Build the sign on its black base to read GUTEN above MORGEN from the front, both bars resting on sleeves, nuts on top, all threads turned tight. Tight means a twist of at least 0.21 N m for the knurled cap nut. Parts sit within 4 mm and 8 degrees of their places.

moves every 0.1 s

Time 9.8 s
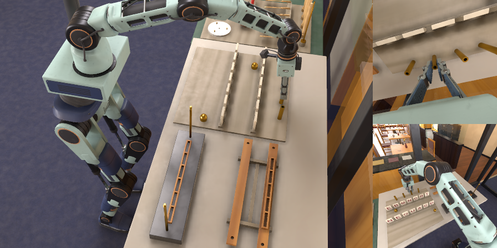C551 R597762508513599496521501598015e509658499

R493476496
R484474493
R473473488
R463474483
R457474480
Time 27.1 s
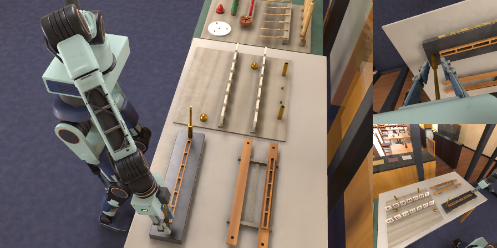C551 R489758375525597494520501598036e435636437

R503482500
R514476497
R529476494500499500500
R540476495500497501500
R545476499499494501500
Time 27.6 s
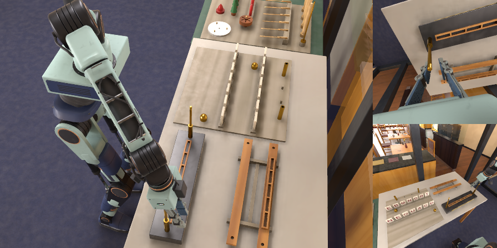C551 R502745374524597495517501599026e440634439

R549476504498492502500
R549478510498490502500
R549480518498488502500
R546482524498487502500
R543484530498487502500
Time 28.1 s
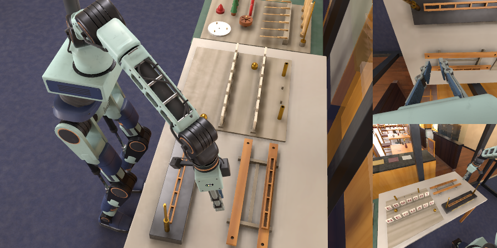C551 R528734382521598496496505600026e454636442

R541487535498487502500
R538490540499487502500
R534493543499487502500
R530496546499487502500
R527497548499487502500
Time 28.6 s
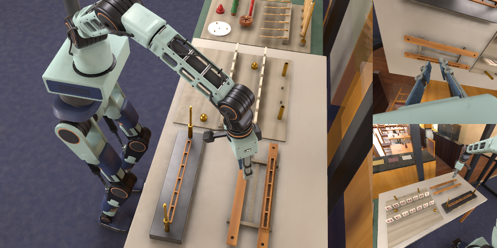C551 R545730402518598498474507596026e465633450

R524499549499487502500
R522501551499486502500
R519502551499486502500
R517502552499487502500
R516504553500487502500e510497514
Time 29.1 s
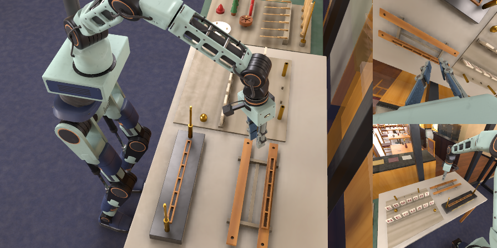C551 R558731432514599500448507585026e472630460

R515505552500487502500e510499512
R514506553500487502500
R513506555500487502500
R511506554500487501500
R510507553500486501500
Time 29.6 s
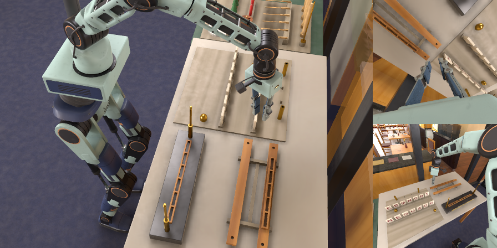C551 R565734461510599502429506570026e478629468

R510508553500486501500
R510509554500487502500
R509509554500487502500
R509510554501487501500
R509510553501487501500
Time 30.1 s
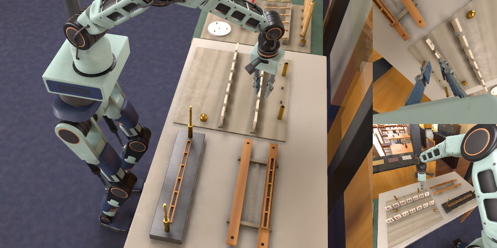C551 R570739490506600505413503550026e487632478

R509510554501487501500
R509511553501487501500
R508512553501487501500e518516517
R509513553501488501500e519518519
R510514552501491500500e519519523
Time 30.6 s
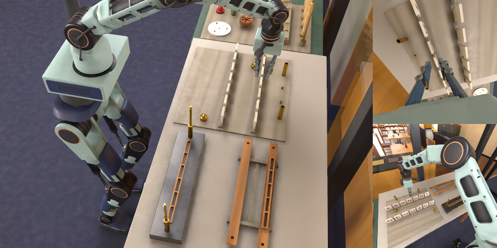C551 R576746519502600507404500528026e497640488

R511517550500493500500e518521525
R511519546500495500500
R509520535
R506518521
R503511509501500499500
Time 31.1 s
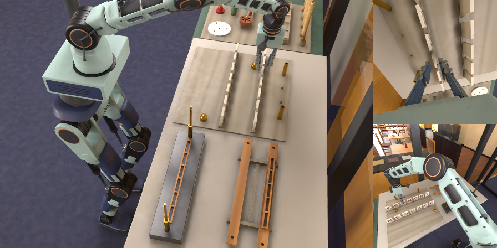C551 R581755538502600507402500522026e506651500

hold
R500500500
hold
R500501500
R501508501
R501515501
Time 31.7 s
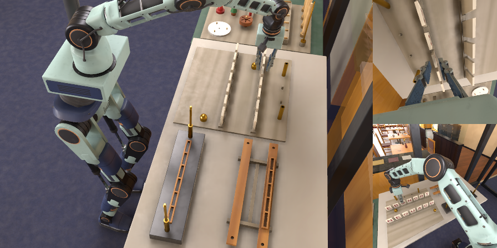C551 R581756538502600507402500522026e506652500

R500519501
R500517500
R500511500
hold
hold
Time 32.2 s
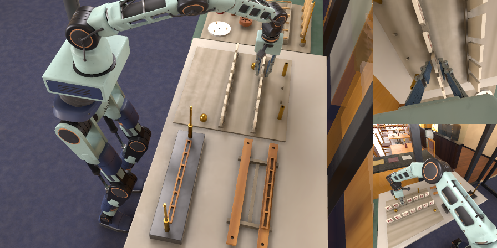C551 R581764538502600507402500522026e508656501

hold
R500500500500500500474
hold
hold
hold
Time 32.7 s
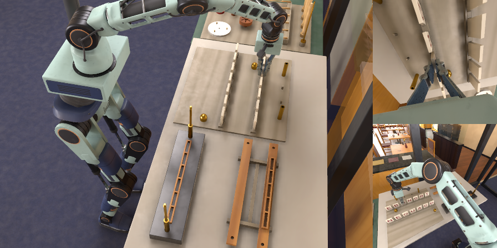C551 R581764538502600507402500522007e508656501

hold
hold
R500495500
R500487500
R500474499
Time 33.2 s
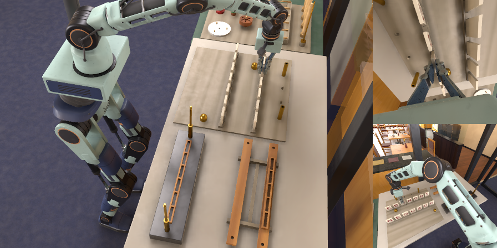C551 R581760538502600507402501522007e507654501

R501461499
R501454495500500499500
R501456488
R497464477501499499500
R490478464501499499500
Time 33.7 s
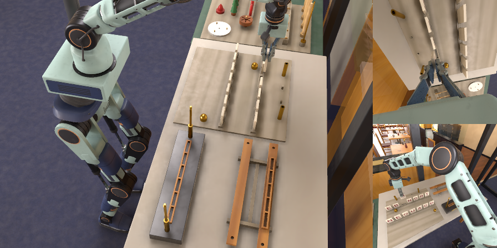C551 R580739531505600508402503521007e501642497

R482490456501500499500
R477495453501500499500
R474498453501500498500
R472500453
R471500454500500499500
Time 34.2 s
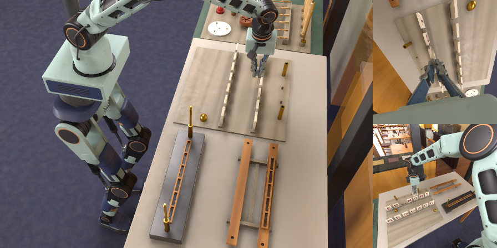C551 R566737505508599509403506521007e487630481

R470501454500499499500e470485473
R469501455501499498500
R468501456
R467502457501500499500
R466503458501500499500
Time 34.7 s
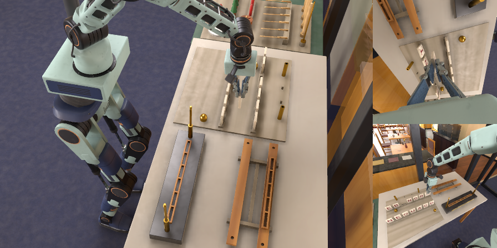C551 R550738484511599511403509521007e469622469

R465504458500500499500
R464505460500500498500
R463506462501500498500
R461508463501499499500
R460511466501499499500
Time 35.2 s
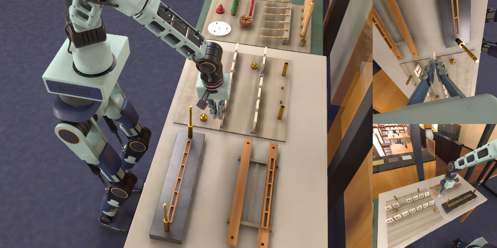C551 R530741462514598512403512520007e452618461

R459515470500500499500
R457519476500500499500
R456522482
R462521489500500500500
R471518495
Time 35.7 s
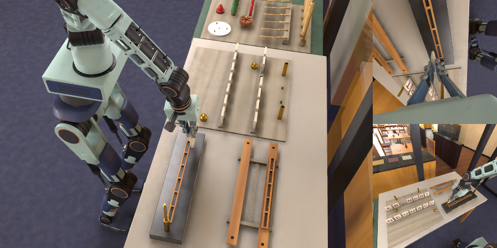C551 R507752451517598514403514520007e438619455

R482511499
hold
R498501500
R500500500500500500500
hold
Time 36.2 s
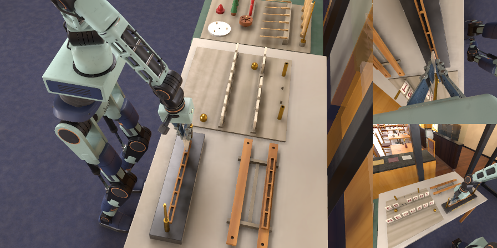C551 R502755451516598513403513520007e437619454

R501500500
R501502499
R500506499
R499506500
R499504500
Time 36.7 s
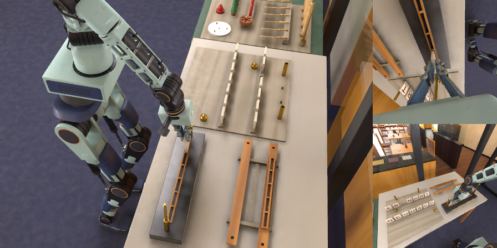C551 R503756451516598513403514520007e438620453

R498502499
hold
R499503499500500501500
R501503499499500503500
R503503500498500506500
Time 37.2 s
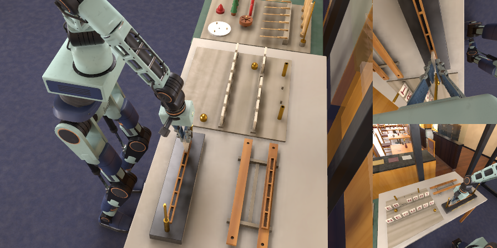C551 R502757450515598513403512520007e439620453

R505504501497500509500
R505504502496500509500
R504504502496500507500
R503502501
R501501500499500501500
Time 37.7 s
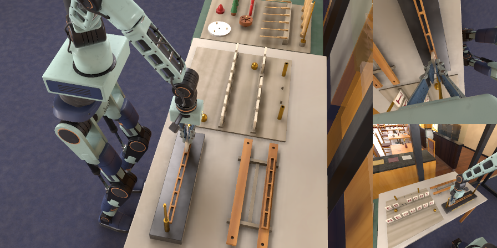C551 R505759451502600507402500520007e451620457

hold
hold
R501501500500500500519
hold
hold
hold
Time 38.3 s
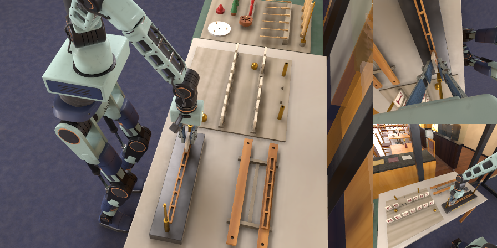C551 R505759451502600507402500520025e451621457

hold
hold
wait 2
R500491500
R500480500
R499465501
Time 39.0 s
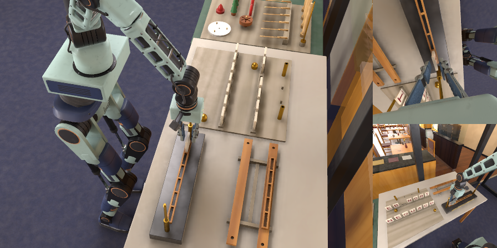C551 R505755451502600507402500520026e449618459

R500454502
R501448505
R503446509500501501500
R506451518
R510459528500500501500
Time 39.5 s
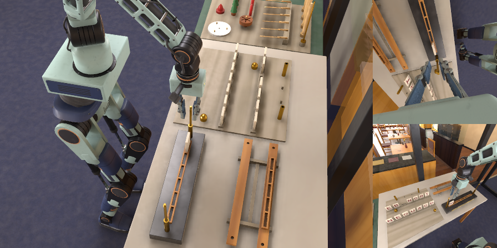C551 R506728456502600506402500521026e439607476

R514477539499500501500
R518493548
R520507551
R521514551500500500500
R521518550499500500500
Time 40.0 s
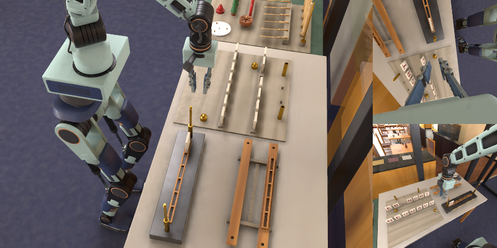C551 R516725480501600504402500521026e444605484

R522519549499500500500e530510494
R523519548499500500500e533513494
R524519547e536514500
R525520548e539515505
R525520547499501500500e540517509
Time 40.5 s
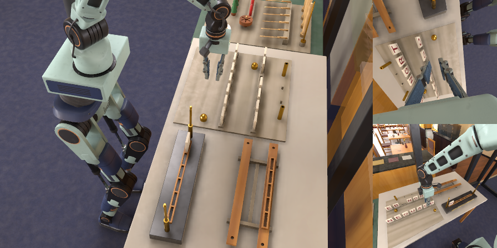C551 R529736505500600502402500521026e463612483

R526519546
R527519547499500499500
R526520545499500499500
R526521543
R525523542500500499500
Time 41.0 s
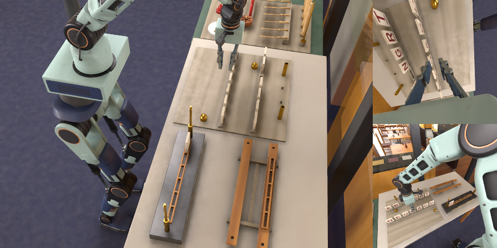C551 R544746530500600499402500522026e485624493

R523523541
R517520532500500499500
R511516522
R505509510500500499500
hold
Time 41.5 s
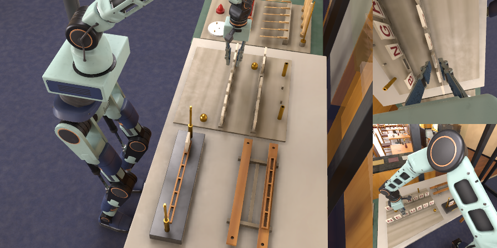C551 R552756545500600499402500522026e496635503

hold
hold
hold
R500500500
R500504500
R501511500
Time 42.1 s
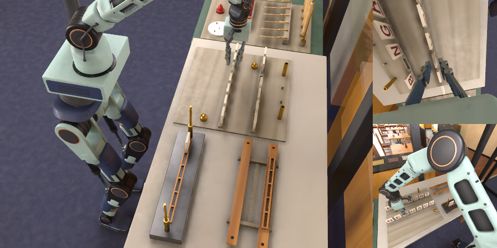C551 R552756545501600499402501522026e496635502

R501517500
R500518501
R500515501
R500507500
hold
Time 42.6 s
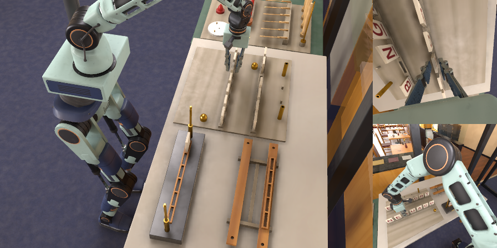C551 R552764545501600499402501522026e499639504

hold
R500500500500500500474
hold
hold
hold
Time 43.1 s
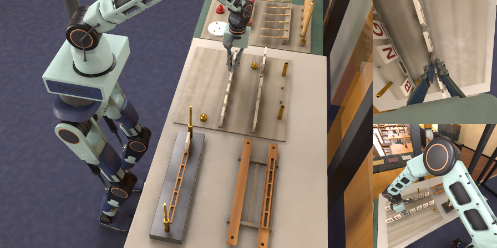C551 R552764545501600499402501522010e499639504

hold
hold
R500495500
R500486500
R500474500
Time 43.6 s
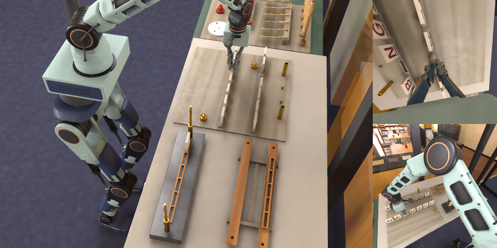C551 R552761545501600499402501521007e498637503

R500460499e486483491
R500453495e482479488
R500453488501500500500
R497462478501500499500
R492477465501500499500
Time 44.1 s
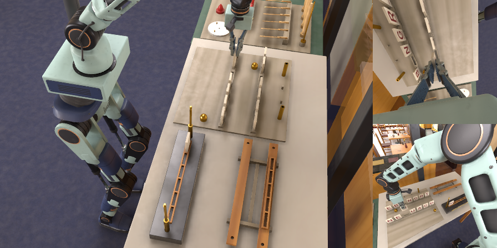C551 R551739540502600500402502522007e487626497

R488491455501500499500
R486498449501500499500
R484502447500500499500
R483503448500500498500
R483504448
